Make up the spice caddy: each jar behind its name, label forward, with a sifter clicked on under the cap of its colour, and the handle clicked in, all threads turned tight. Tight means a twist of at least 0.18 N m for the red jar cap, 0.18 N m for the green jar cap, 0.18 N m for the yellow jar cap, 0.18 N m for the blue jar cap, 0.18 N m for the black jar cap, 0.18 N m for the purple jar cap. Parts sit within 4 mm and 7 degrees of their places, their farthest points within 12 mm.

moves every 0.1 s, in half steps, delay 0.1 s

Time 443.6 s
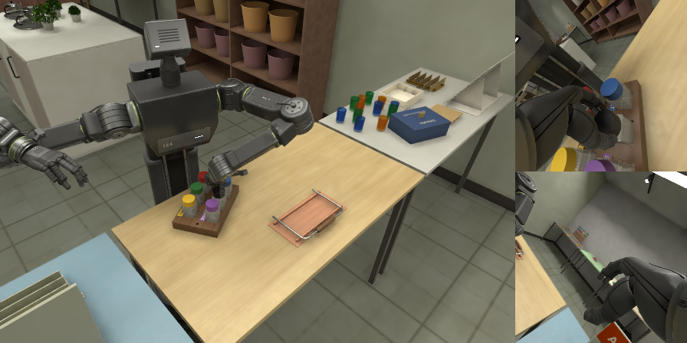C538 R387643416547587482581450468054t512506604i520573605m505573605r492534555l482533550e311662475 L463719499500600500537500407048t513491605i520431606m505431605r492467550l482467545e529645505

Lr500499504
hold
Lr500499503l500500501
Lt500499500r500500502l500500501
L500500502500490500500l500500501
L500500502500472500500r500500501l500500502
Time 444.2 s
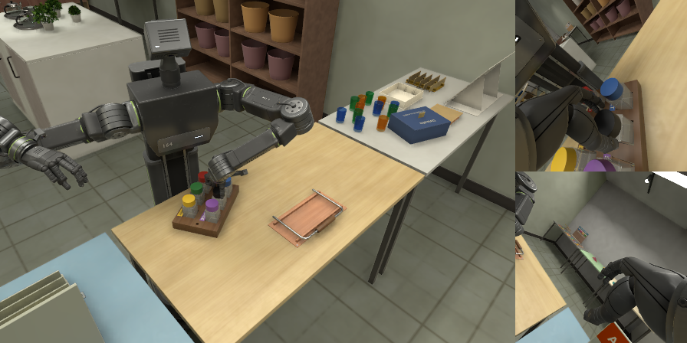C538 R387643416547587482581450468054t512506604i520573605m505573605r492534555l482533550e311662475 L463719499500600500537500407054t512494605i520427606m505428605r492466554l482467548e529645505

L500500502500444500500
L501500504500418500500
L502500502500400500500
L500498502500390500500
L500498502500386500500
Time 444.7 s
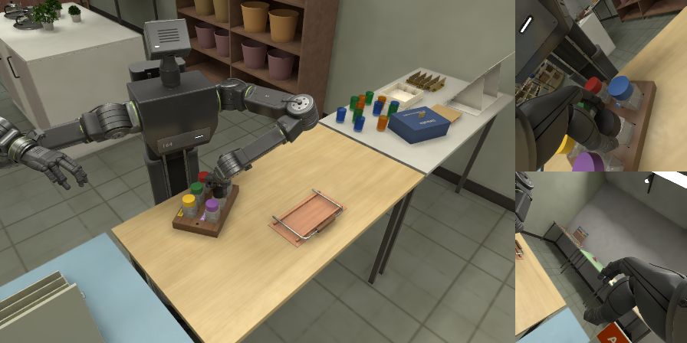C538 R387643416547587482581450468054t512506604i520573605m505573605r492534555l482533550e311662475 L464720499501600500580500439054t512494605i520427606m505428605r492466555l482467550e537644516

L500498500498386502500
L500498502498394502500t500495500i500504500m500505500e530476568
L500496502498410502500t500490500i500509500e527490560
L498496502500434502500i500510500m500505500e520504543
Lt500496500i500504500m500505500
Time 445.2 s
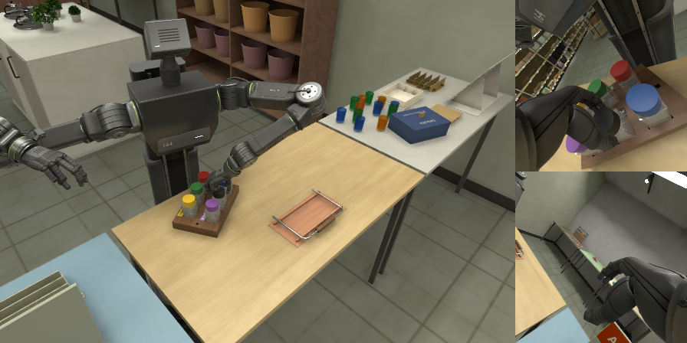C538 R387643416547587482581450468054t512506604i520573605m505573605r492534555l482533550e311662475 L464720498501600500600499500043t512487605i520433606m505432606r492466555l482467550e544641529

Lt500502500i500500499m500505500
Lt502485497i499509498m500507498r500500499l500500499
L500500502500506500500t504467490i498517496m500513495r500500497l500500498e502512502
L501500504500524500500t505456481i498523494m500519493l501500498e501520496
L501502504500546500500t504465487i498519496m500515495l501499498
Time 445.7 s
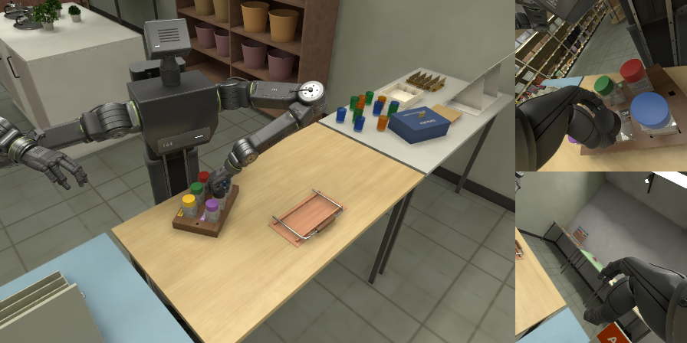C538 R387643416547587482581450468054t512506604i520573605m505573605r492534555l482533550e311662475 L463720498500600500600500509037t512485604i520436605m505435605r492466553l482467548e544643530

L501504504500570500500t502474493i498515497m500511497r500500498l501499498
L500504502500586500500t502478494i497513497m500510497r500500498l500500498
L499506504500594502500t502482496i498511498m500509498r500500498l500500498
L501508504500598502500t501485497i498509499m500507499r500500498l500500498
L501510504500598502500t501487498i498508499m500505499r500500498
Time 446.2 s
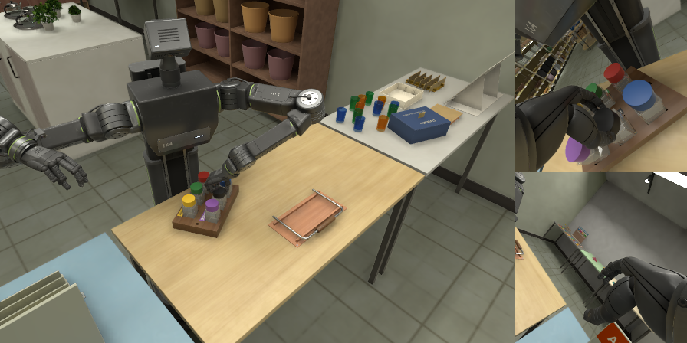C538 R387643416547587482581450468054t512506604i520573605m505573605r492534555l482533550e311662475 L463720498500600500592499460038t513485604i521435605m505435605r492466550l482467545e541648521

L501510504500592500500t501487498m501505499r500500498l500499498
L501510504500578500500t501482496i499511498m501507498r499499498e454500435
L501508504500556500500t502473492i499515497m501511497e461494450
L503508504500534500500t503468490i498517497m500513497l500499499
Lt503466488i498517496m500514496r500499499
